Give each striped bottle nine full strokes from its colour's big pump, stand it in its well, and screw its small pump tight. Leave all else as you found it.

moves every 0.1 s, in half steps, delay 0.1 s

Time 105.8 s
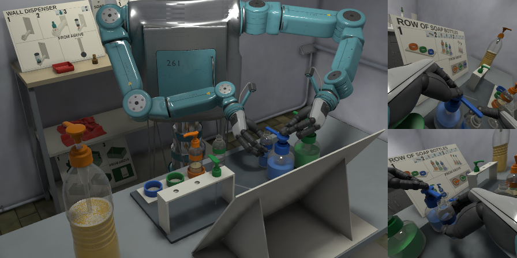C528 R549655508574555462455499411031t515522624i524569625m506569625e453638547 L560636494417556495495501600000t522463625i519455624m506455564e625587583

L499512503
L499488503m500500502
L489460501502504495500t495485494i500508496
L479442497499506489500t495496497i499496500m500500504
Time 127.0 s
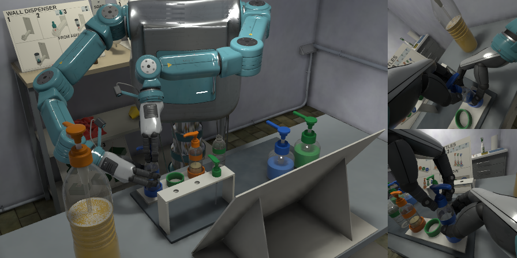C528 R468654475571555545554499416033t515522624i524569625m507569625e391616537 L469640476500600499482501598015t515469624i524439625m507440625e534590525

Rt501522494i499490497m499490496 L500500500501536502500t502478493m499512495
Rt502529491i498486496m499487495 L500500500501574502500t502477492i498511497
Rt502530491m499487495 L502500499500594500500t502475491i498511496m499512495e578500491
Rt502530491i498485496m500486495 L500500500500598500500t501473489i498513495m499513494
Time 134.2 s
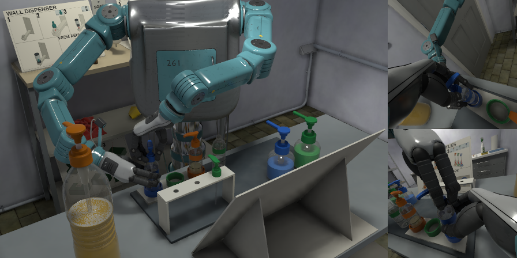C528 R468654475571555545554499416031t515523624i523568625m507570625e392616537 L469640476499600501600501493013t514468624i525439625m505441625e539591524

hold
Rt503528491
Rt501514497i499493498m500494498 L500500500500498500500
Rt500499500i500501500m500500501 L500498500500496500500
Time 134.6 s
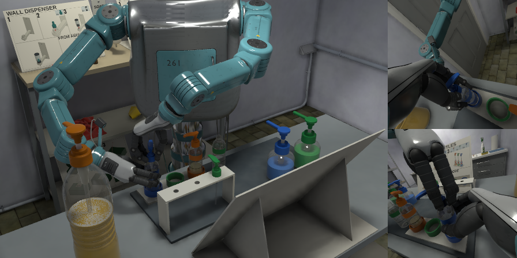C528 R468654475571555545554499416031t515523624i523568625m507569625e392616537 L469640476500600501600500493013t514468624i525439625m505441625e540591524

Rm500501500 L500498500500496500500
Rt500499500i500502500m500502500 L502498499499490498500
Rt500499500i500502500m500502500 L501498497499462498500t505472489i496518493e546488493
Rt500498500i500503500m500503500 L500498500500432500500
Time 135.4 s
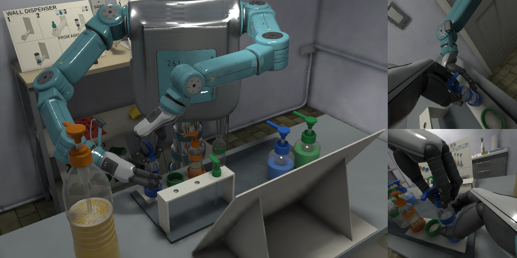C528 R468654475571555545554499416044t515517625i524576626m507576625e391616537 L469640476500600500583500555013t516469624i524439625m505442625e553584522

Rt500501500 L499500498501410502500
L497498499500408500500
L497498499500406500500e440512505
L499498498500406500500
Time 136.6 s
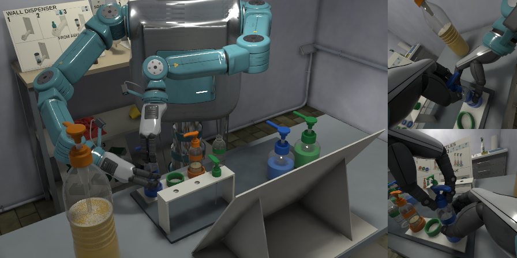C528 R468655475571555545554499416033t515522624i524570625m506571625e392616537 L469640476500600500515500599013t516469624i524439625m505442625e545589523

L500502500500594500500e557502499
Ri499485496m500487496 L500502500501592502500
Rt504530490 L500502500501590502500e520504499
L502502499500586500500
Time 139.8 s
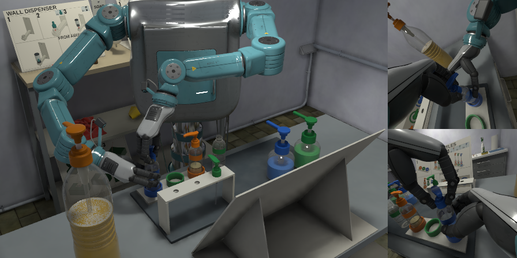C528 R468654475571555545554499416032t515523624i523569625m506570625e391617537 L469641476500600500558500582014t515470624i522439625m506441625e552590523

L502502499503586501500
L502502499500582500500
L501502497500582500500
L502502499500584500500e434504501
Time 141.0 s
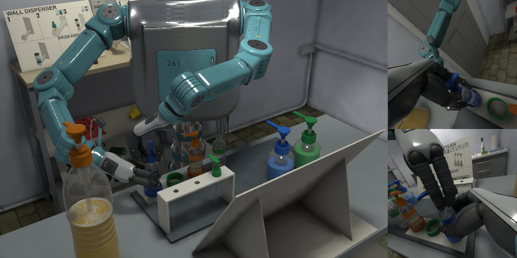C528 R468654475571555545554499416031t515523624i524569625m507570625e392616537 L469641476500600500600500492014t515469624i522439625m506441625e540592524

Rt500499500i500501500m500501500 L500498500500494500500i499516493m500513494
Rt500499500i500502500m500502500 L500498500500490500500
Rt500499500i500502500m500502500 L501498497500462500500e543490492
Rt500498500i500502500m500503500 L500498500500432500500i497515494m498512495
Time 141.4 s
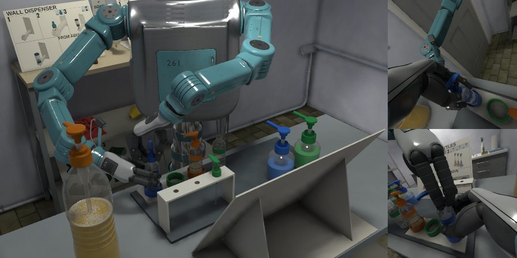C528 R468654475571555545554499416036t515520625i524571625m507572625e392616537 L469641476500600500600500501014t514470624i524441624m508441625e545591523

Rt500495500i500505500m500504500 L501498502500422500500
Rt500497500 L499498503501422502500
Ri499503500 L499500503501420502500t504471489m500514494e514482497
L499500503501414502500e497506499
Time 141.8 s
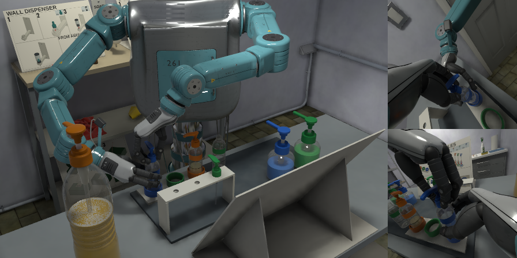C528 R468654475571555545554499416044t515517625i524576625m507576625e391616537 L469641476500600500584500555013t512469624i524440624m506440626e553586522

Rt500501500 L500500500501406502500
L497498499500402500500
L497498499500400500500t506471488m498514493
Rm499500500 L498500501500398500500
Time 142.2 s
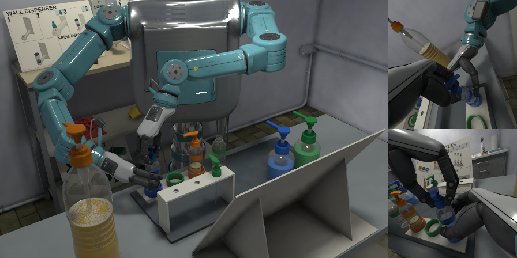C528 R468654475571555545554499416043t515518625i524576625m507576625e391616537 L469641476500600500530500595014t512470624i524441624m508440626e545587523

Rt500503500i500498500m499497500 L500500500500402500500
Rt500505500i500495500m500495500 L500500500499436498500e435496514
Rt500505500m500495500
Rt500505500i500495500m500495500 L501502502502498499500
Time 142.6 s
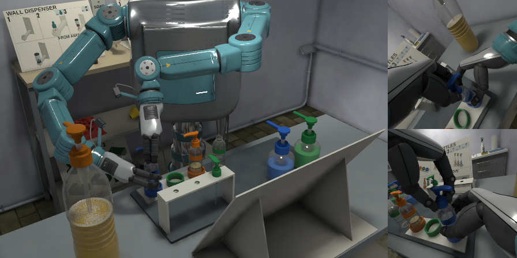C528 R468654475571555545554499416037t515521625i524573625m506573625e391616537 L469641476499600499475501597014t514470624i524440625m507441625e532586525

Rt500500499i500495500m500495500 L501504502502508499500
Ri500495500m500500499 L500502500500540500500
Rt500506499i500499500m500498499 L500500500500572500500
Rt501519496i499495498m500493497 L503500501500590500500
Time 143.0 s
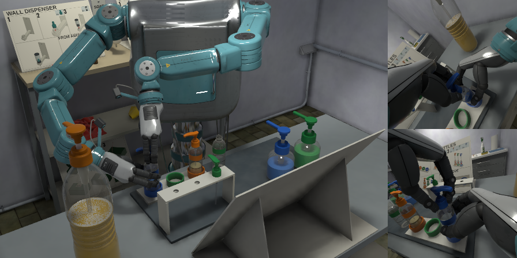C528 R468654475571555545554499416035t515520624i524569626m506571625e392616537 L469641476500600500494500600014t515470624i524440625m507441625e540587523

Rt502529492i499490497m499488496 L500502500500594500500e573500494
Rt503531490i499486496m499485495 L500502500501586502500
R499500498 L500502500503576501500
Ri498487496 L501504502502572499500
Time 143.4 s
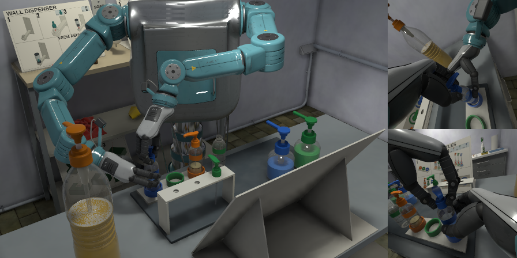C528 R468654475571555545554499416031t515523624i524568625m506570625e391617537 L469641476500600500555500583014t517469624i524439625m507441625e552588523

R499502498 L501504502500572500500
L501504502501570502500
L500506500501570502500
L498506501502572499500t497471488i497517493m499510495
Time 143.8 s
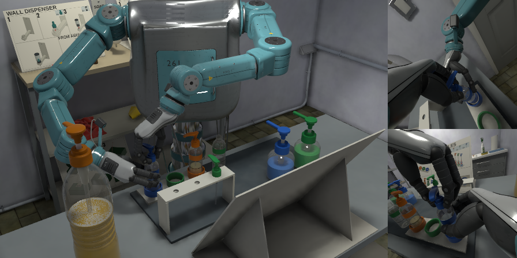C528 R468655475571555545554499416031t516522624i523568625m506569624e391617537 L469641476500600500589501545013t521469624i523439625m507443624e552592523

L499506503502568499500t495471489m499509496e450508502
R497502499 L500506504502546499500
Rt501531489m500488496 Lt492472489
hold
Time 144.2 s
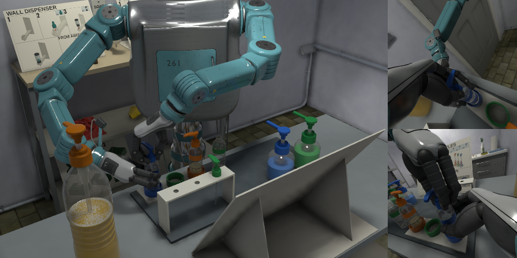C528 R468655475571555545554499416031t517522625i523568625m506568624e391617537 L469641475499600500600501507012t523468624i522438625m506444624e545592523

L499506503t490472489
hold
R500500500500500500500 Lt489472488
Rt500531490
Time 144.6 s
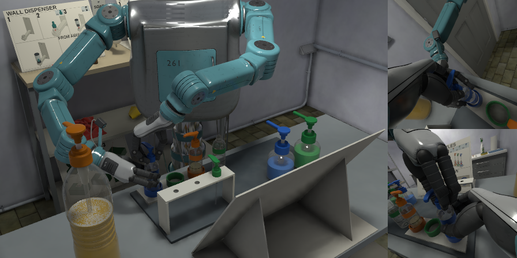C528 R468655475571555544554499416031t517522624i523568625m506568624e391617538 L469641475499600500600501507012t523469624i522438625m506444624e544592523

Lt488472488m500508496
hold
R500500500500500500500
hold
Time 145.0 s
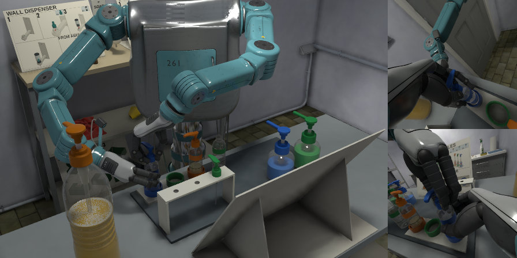C528 R468655475571555544553498415031t516522625i523567625m506568624e391617538 L469641476500600500600500507013t517469624i522438625m507444624e544592523

hold
hold
Rt499531490i499489497m500489497 Lt493473489m499507497
Rt499516497i500494499m500494499 L501504502500502500500
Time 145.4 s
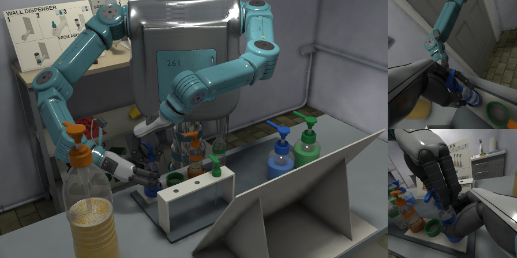C528 R468655475572555543553498415031t516522625i523568625m506568624e390617538 L469641476499600500600501507012t516469624i522438625m507444624e545592523

R499502498503496501500t501500500i500499500m500499500 L501504502500504500500
Rt500499500i500501500m500501500 L503502501502506499500e493492499
Rt500499500i500502500m500502500 L502502499501506497500e491488500
R500500500t499500499i500502500m500502500 L502500499t499486496i500509498m500505498e492492497
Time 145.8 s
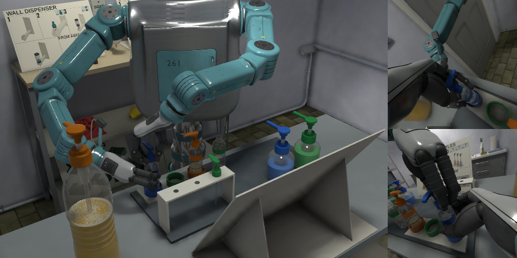C528 R468655475571555544553499415035t517520625i524570625m506570625e391617537 L469641476499600500600501504012t511468624i522439625m506443625e544591523

Rt499498500i500502500m500503500 L502498499t506501500i500498500m500502499e497496499
Rt499493499i500508500m500509500 L502498499500502500500t508502501i499497501m500501499e497496499
Rt499493500i500512500m500510500 L500496500t506501500i499496500m500500499
R498498501t499495500i500509500m500507501 Lt502501500i499497500m500499500
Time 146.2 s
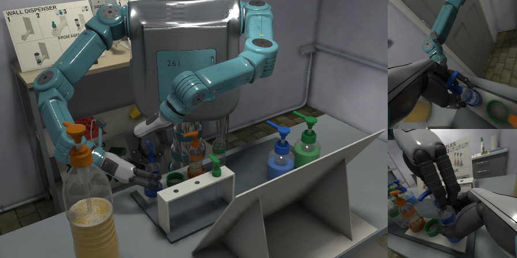C528 R468655475571555545554499416044t516516624i524575625m506576625e392617537 L469641475499600500600500503017t514471624i522437625m506442625e543591523

Ri500503500 L500494500t500502500i500497500m500498500
Ri500499500 L500494500t500507500i500491500m500488500
Lt500509500i501489500m500485500
Li501492500
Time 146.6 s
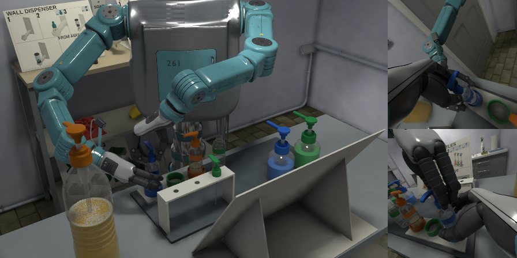C528 R468654475571555545554499416053t516513625i524581625m506581626e391616537 L469640475500600500600500503027t515475624i522430625m506435625e543590523

Li501498500
Li501501500m500498501
R493494495 L500488500
R478482486t500501500 L500466500
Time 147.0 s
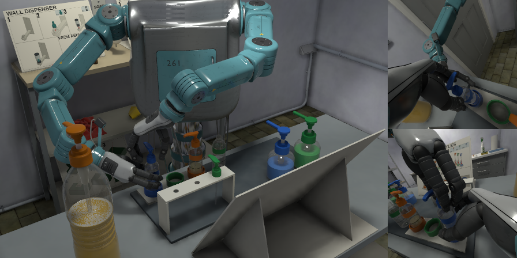C528 R468654475571555545554499416053t515513625i524581625m506581626e391616537 L469640475500600500600500503040t515481624i523426625m506426625e543590523

R458474478 L500448500
R447472477 L500438500
R439478481 L500440500
R438488488 L500446500
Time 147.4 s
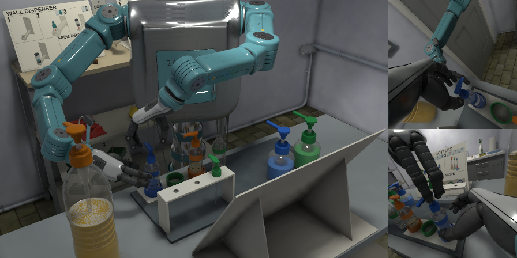C528 R459649471571555545554499416052t516513625i524581625m506581626e390613536 L469628475500600500600500503040t515481624i524426625m506426626e544584523

R442498495 L500456500e498468501
R448500499 L500464500e498466501
R457500499 L500476500e498476501
R466500499 L500490500
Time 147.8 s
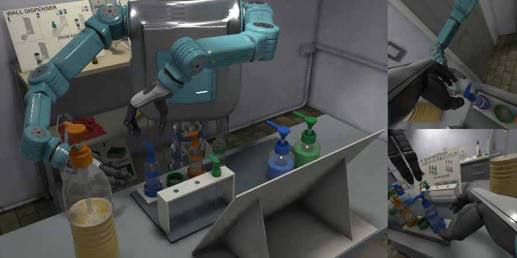C528 R446648469571555545554499416052t516513625i524581625m506581626e388612537 L469619475500600500600500503040t515481624i524426625m506426626e543577523

R479500499
R491500500
hold
hold
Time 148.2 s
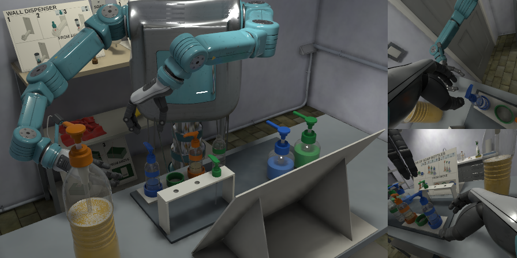C528 R443648469571555545554499416052t516513625i524581625m506581626e388611537 L469619475500600500600500503040t515481624i524426625m506426626e543577523

hold
B498503496
B492512486
B484525472
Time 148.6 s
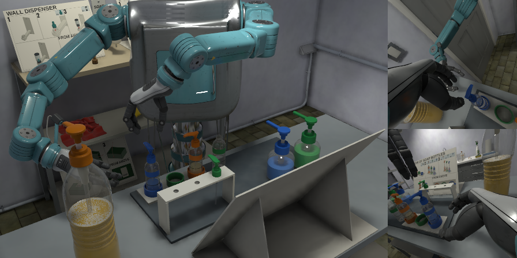C528 R442649470571555544553499415052t516513625i524581625m506581626e388611540 L468619476500600500600500502040t515481624i524426625m506426626e544577523

B477537459
B473545451
B471547448
B473544450
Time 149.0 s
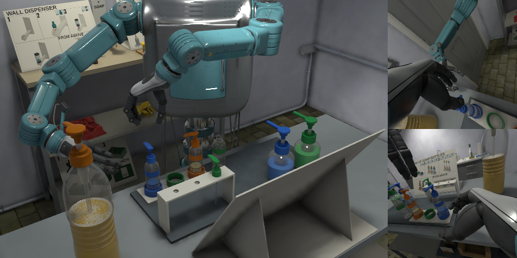C528 R441648489576555534542499409052t516513625i524581625m506581626e398611567 L468619491500600500599500488040t515481624i524426625m506426626e549577528

B477538457
B482529468
B490516482
hold
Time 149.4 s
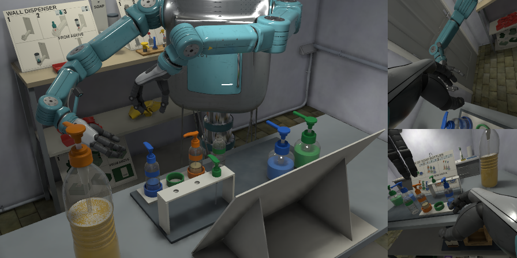C528 R443648506580555525530499405052t516513625i524581625m506581626e407611586 L469619505500600500597500477040t515481624i524426625m506426626e553577531

R495504498499500498500
hold
hold
R503498501
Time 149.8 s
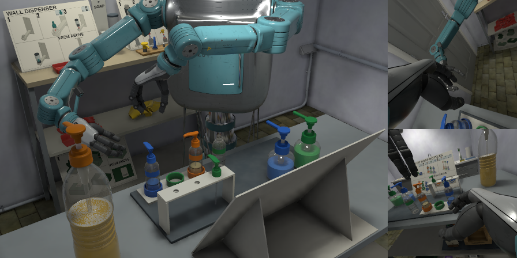C528 R442648506580555524530499405052t516513625i524581625m506581626e406612586 L469619505500600500597500476040t515481624i524426625m506426626e553577531

hold
hold
hold
hold
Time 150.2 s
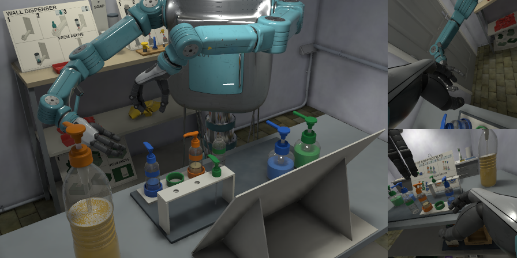C528 R442648506580555525530499405052t516513625i524581625m506581626e406612586 L469619505500600500597500476040t515481624i524426625m506426626e553577531

hold
Re504508500
hold
R503506501500502500500t500497500i500503500m500503500e505516506 L504498500501498502500t500496500i500503500m500504500
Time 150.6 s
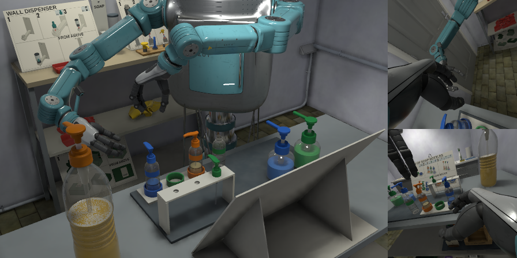C528 R442648506580554524530499405052t516513625i524581625m506581626e407613586 L469619505500600500597500476040t515481624i524426625m506426626e553577531

R512524503500508500500 L524494504507486505500t500495500i500504500m500506500
R526546507500516500500 L546488509512476510500t500495500i500504500
R540554509500526500500 L559486511515472513500t500496500i500504500m500506500
R550548511500532500500 L560486513517470512500t500496500i500504500m500506500
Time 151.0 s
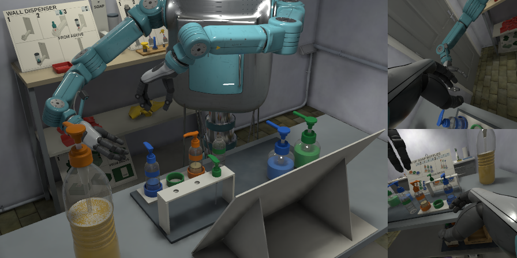C528 R446655507582555518522499402058t515511625i524583625m506583626e406619593 L475617506494600505599506488030t515476624i524430625m506431626e569578527

R554526514500534500500 L560486513517470512500t500496500i500504500m500506500
R555504513500536500500 L557484512515470513500t500496500i500504500m500506499e597496502
R555492513500534500500 L554486511515472513500t500496500i500504500m500506499e588492506
R552490510500532500500 L553486512514474511500t500496500i500504500m500505500
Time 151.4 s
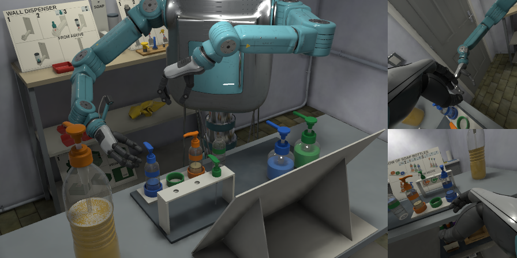C528 R458660508583555497496499400058t515511625i524583625m506584626e401619604 L487614509483598514598516512020t515472624i524435625m506439625e589577527

R539494508500528500500 L542490508513478509500t500496500i500504500m500504500
R530490507498518496500 L529492506510484506500t500496500i500504500m500504500
R529492510500512496500e503508510 L523496507507488505500t500495500i500504500m500505500
R528496507501512497500e514538520 L522494505506490504500t500495500i500505500m500505500
